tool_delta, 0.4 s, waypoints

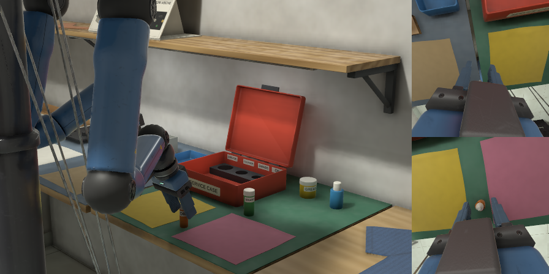R -60 595 1504, 30 91 29, 69 0 -73, 49. L -208 525 1778, 22 97 10, 40 0 -92, 40. Base. Camera 1425, 0 26 97, 100 0 0

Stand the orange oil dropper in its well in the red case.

R501500510500500500489 L500500500 B500500500
